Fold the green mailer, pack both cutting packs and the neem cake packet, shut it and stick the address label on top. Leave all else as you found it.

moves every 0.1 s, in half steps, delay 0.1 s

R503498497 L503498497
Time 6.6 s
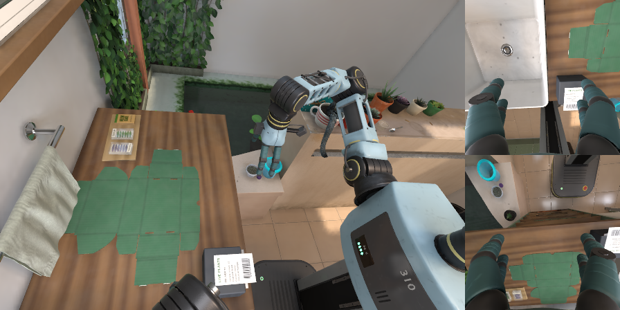C550 R548626359500600500505500400112t519434631i519566631m481566631r481434631e609583403 L502625254500600500495500600112t519566631i519434631m481434631r481566631e562583208

R503492497 L503494497
R501478499e499478499 L503480497e500482503
R503462500e499462499 L501462499e500466503
R504446499e499446499 L503446500e500450503
R504442499e499442499 L504442499e499446501
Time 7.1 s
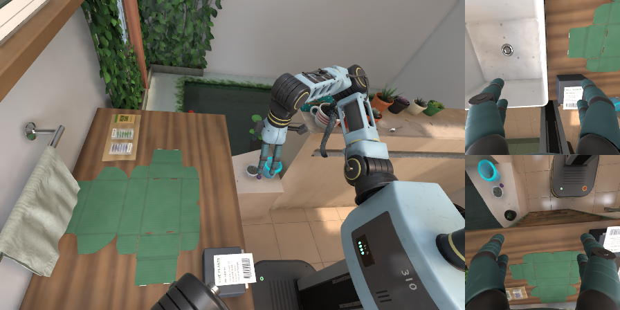C550 R547623359500600500505500400112t519434631i519566631m481566631r481434631e609581403 L502623254500600500495500600112t519566631i519434631m481434631r481566631e562581208

R503448497e497444500 L504450499e499448501
R503466497e497462500 L503466497
hold
R501494499
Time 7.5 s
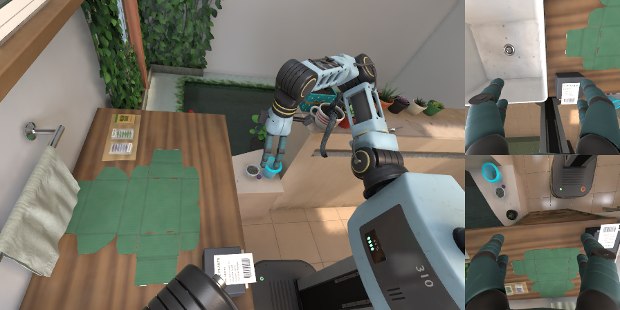C550 R548615359500600500505500400112t519434631i519566631m481566631r481434631e609572403 L502615254500600500495500600112t519566631i519434631m481434631r481566631e562572208

hold
hold
hold
hold
B500496500
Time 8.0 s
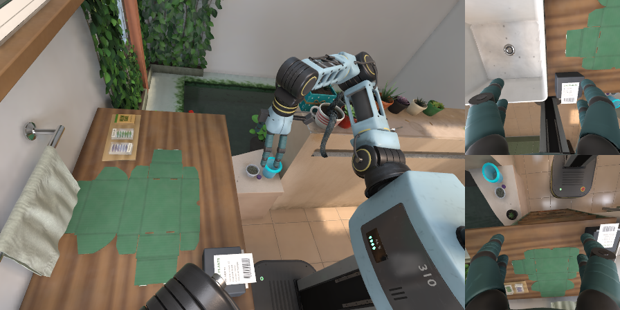C550 R548615359500600500505500400112t519434631i519566631m481566631r481434631e609572403 L502614254500600500495500600112t519566631i519434631m481434631r481566631e562572208

B501488499
B502477498
B503467497
B503458496
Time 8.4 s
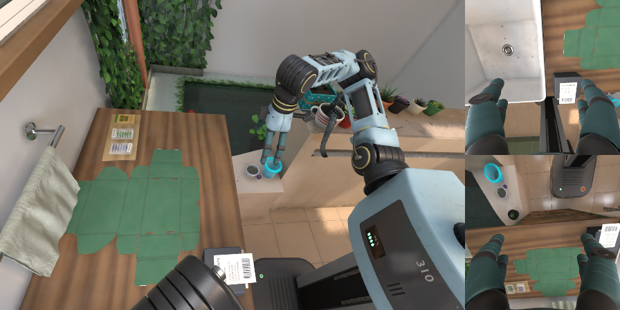C550 R547614363500600500505500400112t519434631i519566631m481566631r481434631e609572408 L501614257500600501495499600112t519566631i519434631m481434631r481566631e561572213

B503451495
B503445495
B504442495
B504440495
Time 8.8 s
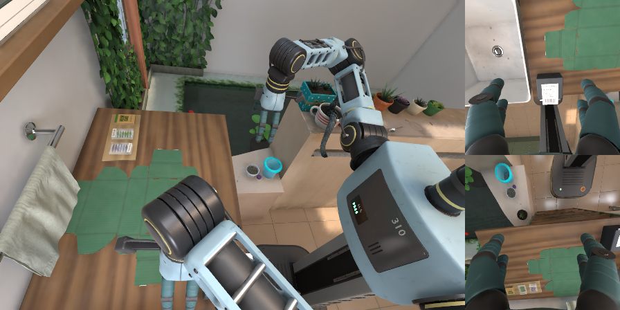C550 R546615385500600500503500400112t519434631i519566631m481566631r481434631e608572429 L498614280500600500497500600112t519566631i519434631m481434631r481566631e558572234

B504440495
B504442495
B504447495
B503453496
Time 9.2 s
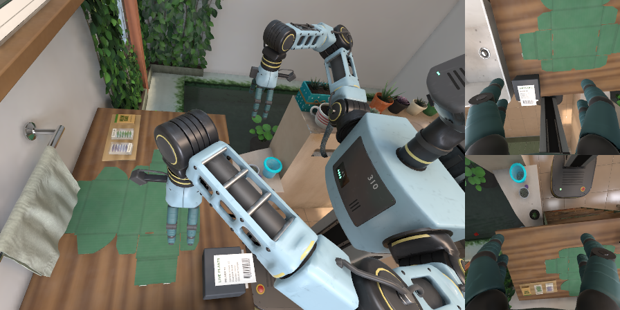C550 R544615413500600500502500400112t519434631i519566631m481566631r481434631e607572454 L495614308500600500498500600112t519566631i519434631m481434631r481566631e554572260

B503460497
B502468497
B502478498
B501489499
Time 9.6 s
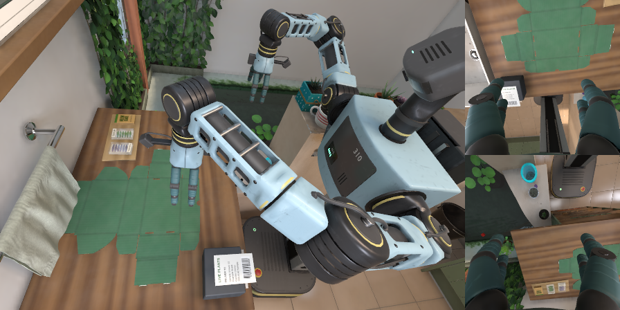C550 R544615431500600500501500400112t519434631i519566631m481566631r481434631e607571472 L494614327500600500499500600112t519566631i519434631m481434631r481566631e552572278

hold
hold
hold
hold
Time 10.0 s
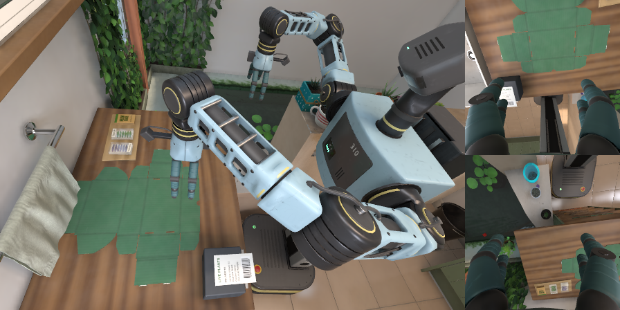C550 R544615433500600500501500400112t519434631i519566631m481566631r481434631e607571475 L493614330500600500499500600112t519566631i519434631m481434631r481566631e552572281

hold
hold
hold
hold
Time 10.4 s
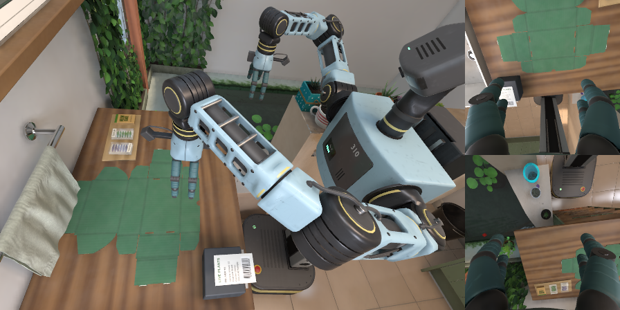C550 R544615434500600500501500400112t519434631i519566631m481566631r481434631e607572475 L493614330500600500499500600112t519566631i519434631m481434631r481566631e552572281

hold
hold
hold
hold
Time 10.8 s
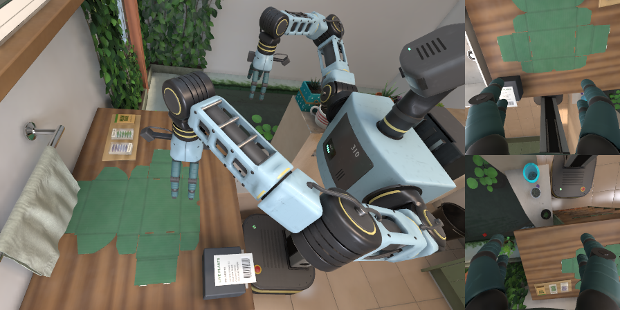C550 R544615434500600500501500400112t519434631i519566631m481566631r481434631e607572475 L493614330500600500499500600112t519566631i519434631m481434631r481566631e552572281

L503502506506498500500
L501508521518496499500
L500514547537490495500e496516490
L496514575561482492500e493528481
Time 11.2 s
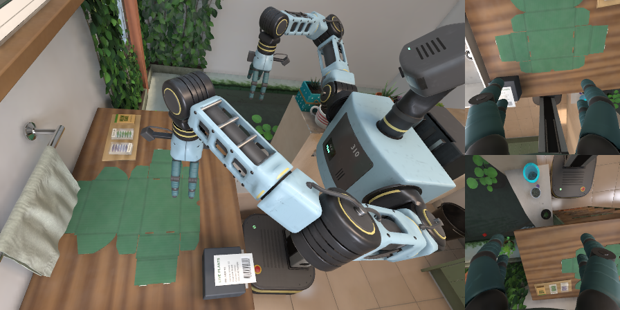C550 R544615434500600500501500400112t519434631i519566631m481566631r481434631e607572475 L493615331500600503499497600112t519566631i519434631m481434631r481566631e551572281

L493506603584470487500e492536474
L482486621605454480500e493544466
L465456623623438470500e496552460
L439420607637418459500e497560453
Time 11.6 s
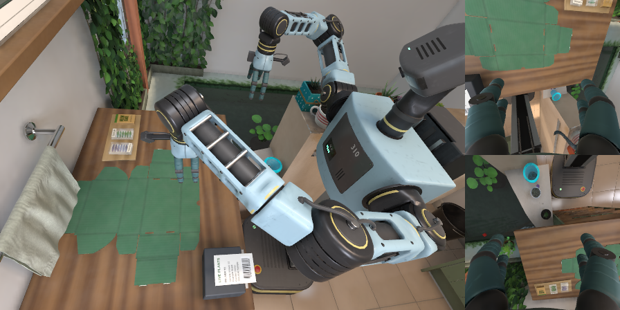C550 R544615434500600500501500400112t519434631i519566631m481566631r481434631e607572475 L492616347504592540485461591112t519566631i519434631m481434631r481566631e550577278

L402392568647400444500e500572448
L361380507652384428500e505578444
L324392433654370410500e510580441
L299430354652362393500e514578442
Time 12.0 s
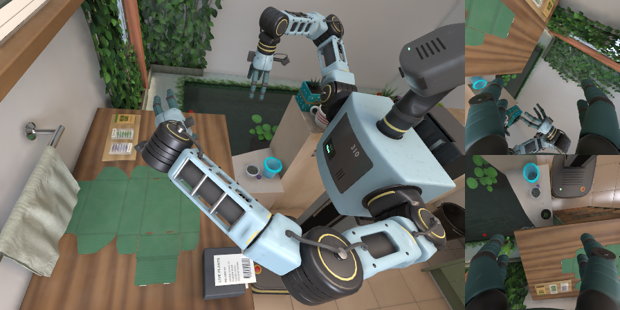C550 R544615434500600500501500400112t519434631i519566631m481566631r481434631e607572475 L480601363489541591438426525112t519566631i519434631m481434631r481566631e550586271

L295490289651360377500e523582443
L317560247648362366500
L357628234646370357500
L408680248643378357500e524568467
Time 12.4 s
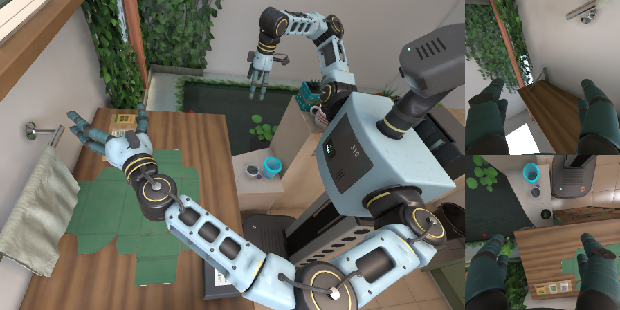C550 R544615434500600500501500400112t519434631i519566631m481566631r481434631e607572475 L447593337431495573428494431112t519566631i519434631m481434631r481566631e553597262

L463712282634388362500e523566475
L512722326621400372500
L548708373605414384500
L565678414586430402500
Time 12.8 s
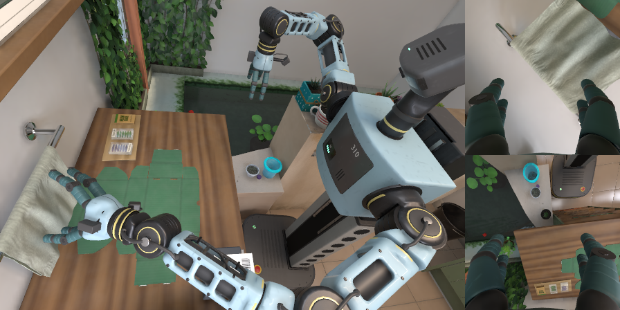C550 R544615433500600500501500400112t519434631i519566631m481566631r481434631e607572475 L434623300406525524505578438112t519566631i519434631m481434631r481566631e557607256

L568640447567444420500
L557598471547462442500
L540558484527476464500
L521526494513488482500
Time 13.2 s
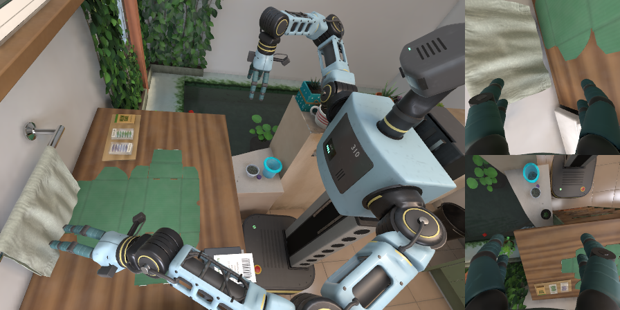C550 R544615433500600500501500400112t519434631i519566631m481566631r481434631e607572475 L444648288421560512558580482112t519566631i519434631m481434631r481566631e559613254

hold
L504502499
hold
hold
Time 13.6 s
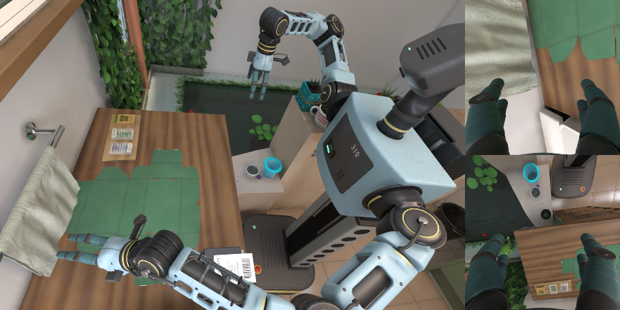C550 R544615433500600500501500400112t519434631i519566631m481566631r481434631e607572475 L446652288425566512565576490112t519566631i519434631m481434631r481566631e559613254

hold
hold
L504498499
L504496499
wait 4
R500500500499502501500
R491500505494508505500
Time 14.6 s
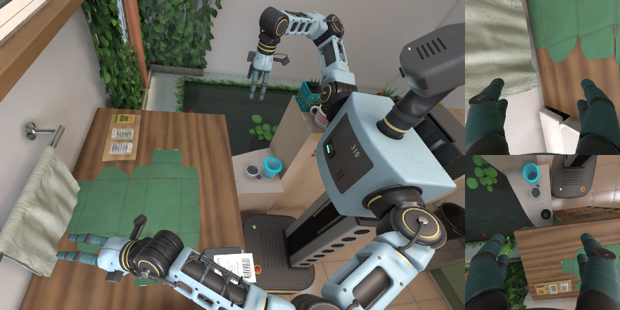C550 R544615433500600500501500400112t519434631i519566631m481566631r481434631e607572475 L446652287425566512565576490112t519566631i519434631m481434631r481566631e560613254

R473500518486520511500
R447504534473536518500e508546517
R421510553458554523500e506568521
R393522570447568528500e499592523
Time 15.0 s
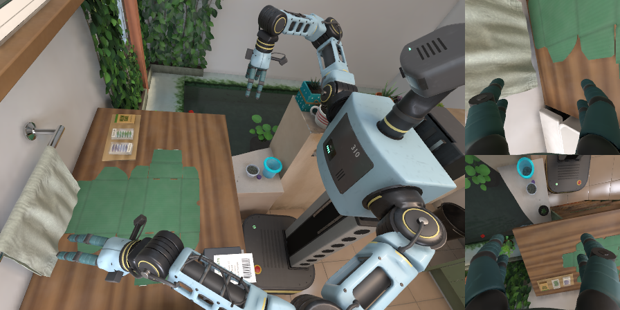C550 R540615435495600493492493401112t519434631i519566631m481566631r481434631e608576477 L447652287425566512565576490112t519566631i519434631m481434631r481566631e560613254

R370542581436582528500e491618522
R349570582430590525500e470642515
R331602569426592518500e441658495
R314634535428588511500e413658475
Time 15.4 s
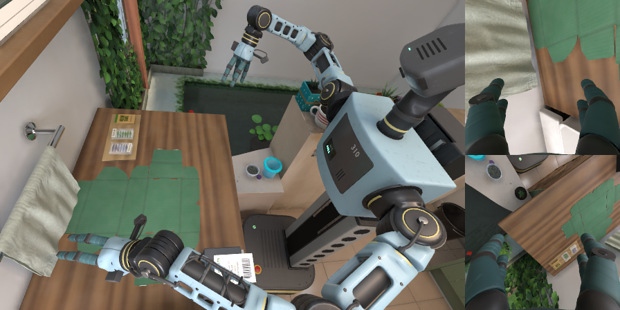C550 R521620447474591468458460419112t519434631i519566631m481566631r481434631e607592480 L447651288425566512565576490112t519566631i519434631m481434631r481566631e560613254

R299660488433582502500e384646450
R291670430445570494500e362622424
R293662374459558492500e343592401
R301638324475544494500e337558379
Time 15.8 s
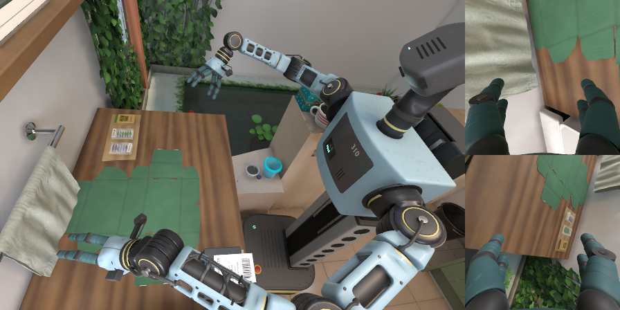C550 R490642450454575452432436466112t519434631i519566631m481566631r481434631e591616474 L446651288425566512565575490112t519566631i519434631m481434631r481566631e560613254

R316600296493534498500e340524362
R338558287508524509500e352496354
R359518298519518518500e371470355
R379482320526512525500e394452361
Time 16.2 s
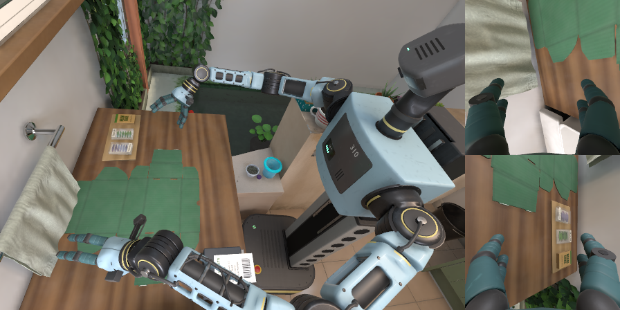C550 R459662422447572455424436487112t519434631i519566631m481566631r481434631e566623455 L446652287425566512565575490112t519566631i519434631m481434631r481566631e560613254

R400454347527508529500e416442373
R419440379526504530500e437444389
R439438409523502528500e460452411
R459450439518502522500e474466434
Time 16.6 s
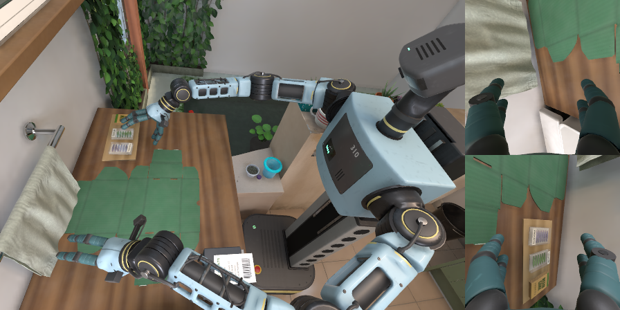C550 R441658397436570467432429482112t519434631i519566631m481566631r481434631e551616435 L446652287425566512565576490112t519566631i519434631m481434631r481566631e560613254

R478466465e486478459 L504498502
hold
hold
hold
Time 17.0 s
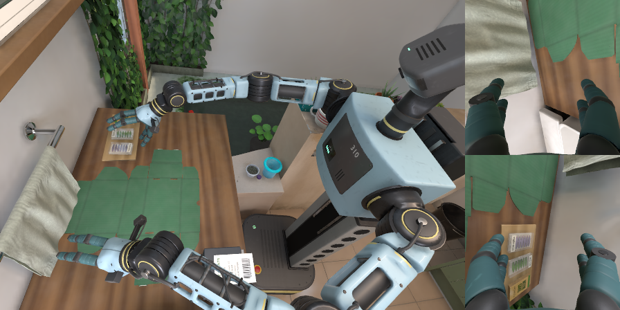C550 R435652389430566473438425476112t519434631i519566631m481566631r481434631e547611428 L447652287425566512565576490112t519566631i519434631m481434631r481566631e560613254

hold
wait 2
R507498502
R510496502
hold
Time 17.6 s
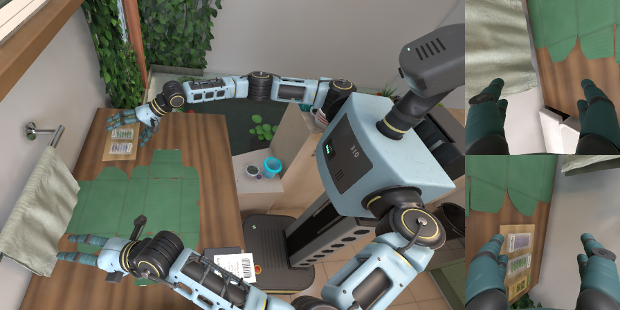C550 R435652389430566473439425476112t519434631i519566631m481566631r481434631e547611428 L447652287425566512565576490112t519566631i519434631m481434631r481566631e560613254

hold
hold
hold
R503526497 L500524506
R502552493 L500552511
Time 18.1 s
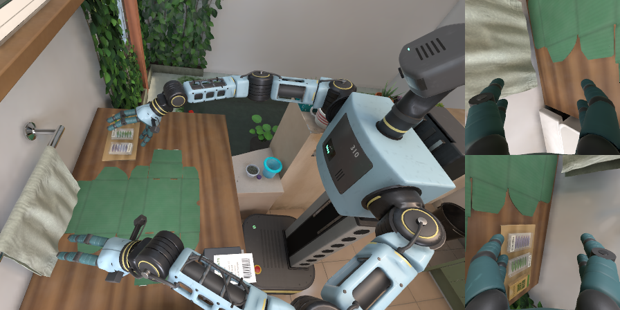C550 R436652389430566473439425476112t519434631i519566631m481566631r481434631e548611429 L447652287425566512565576490112t519566631i519434631m481434631r481566631e560613254

R502574487 L498574516
R503582486 L499582517
R512584486 L507584519
R519578485500500503500 L516580523
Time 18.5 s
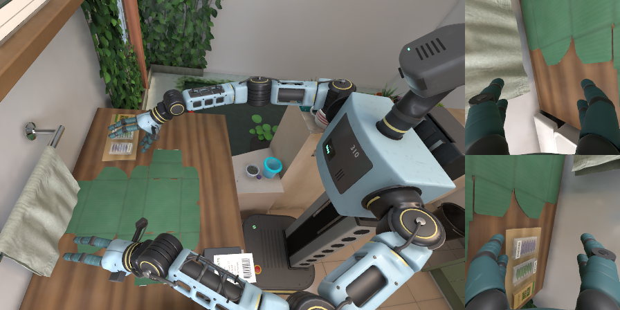C550 R435661387430566473439425476112t519434631i519566631m481566631r481434631e548615424 L446661289425566512565575490112t519566631i519434631m481434631r481566631e559617256

R526554484 L530558532499500499500
R529532487500498500500 L543534539500496497500
R526512498502494496500 L551512545499490496500
R518506510502486493500 L557506546499486493500
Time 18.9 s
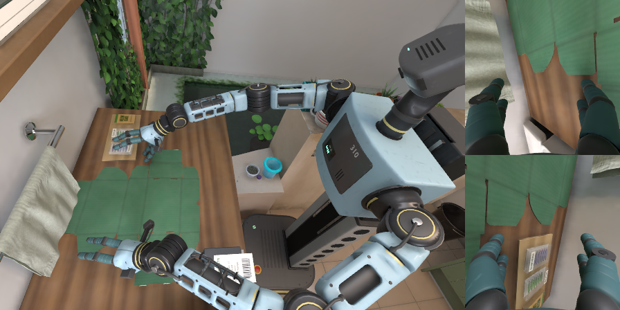C550 R438671385429565473439424476112t518435631i519566631m481566631r481435631e549620424 L449671293426566511565575490112t518565631i519434631m481434631r481565631e560622258

R508506523503482492500 L555506547499482490500r500502499e503506500
R501506530505478490500t500497499r500498499 L554506545499480490500t500503499r500503499e500504503
R498504530504480493500r500497499 L546504540500482492500
R499504523503484494500r500496499 L534504531500486494500t501505498
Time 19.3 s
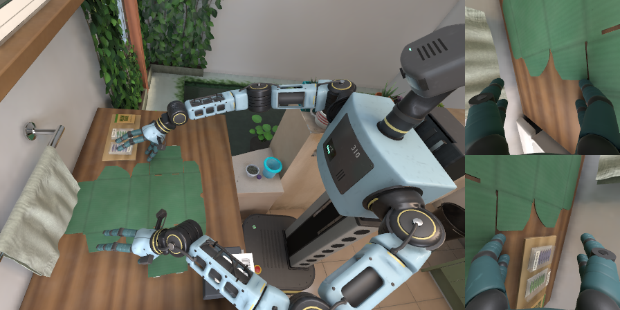C550 R440672387434569468438427470112t519436632i519566631m481566631r481436632e549620423 L458672300428569505569572495112t518563632i519434631m481434631r481563632e561623257

Rt500496499r500496499 L522504520r500504498
Rt500496498r500496498 Lt501505498r500505498
Rr500495498 Lt501505498
Rt499495498 Lt500506498r500505498
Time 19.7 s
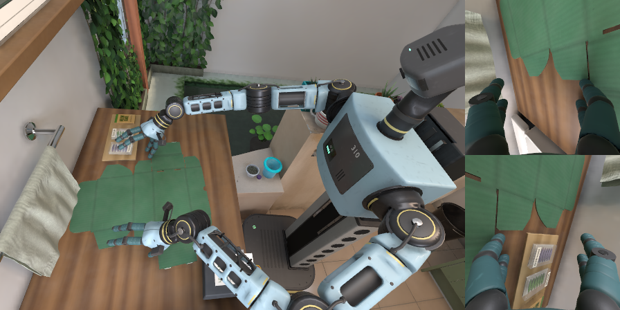C550 R439672389438571465438429465112t519436632i519566631m481566631r481436632e548618419 L462672303429571500571571499112t519564632i519434631m481434631r481564632e561623257

R504502504t499495498r500495498
Rr500494498 Lt500506497r500505498
Lr500505498
Rr500495497 L503502503t501507497
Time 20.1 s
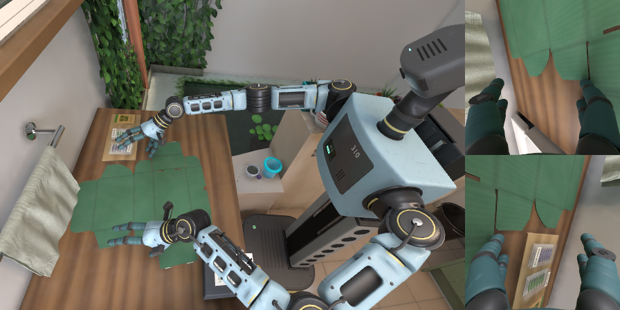C550 R439672389439571465438429465112t519434631i519566631m481566631r481435632e548618419 L462672303430571500571570499112t518565632i519434631m481434631r481565631e561623257

R504502507r500494497 L507500510500498500500r500506498
R502500511t500496498 L514498520500496500500
R501500516 L519500526500492500500
R501500518 L526500528501490501500
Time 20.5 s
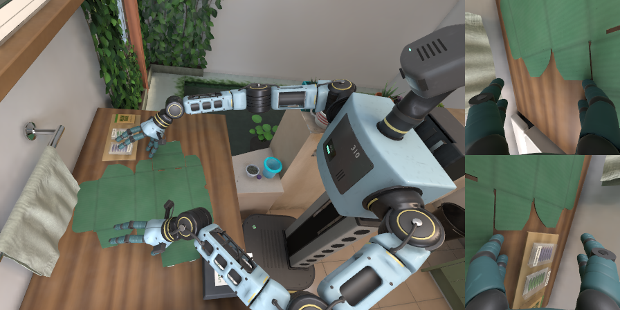C550 R439672390439571465438429465112t519433631i519566631m481566631r481433631e548618420 L463672305430571500571570500112t519568630i519434631m481434631r481568631e561624257

R499500517 L529502522500488503500r500502499
R501500516 L535500519501488501500t500503499
R505500514t499499500r500497499 L539502515500490500500r500501499
R512500513 L542502515500490497500t500506497
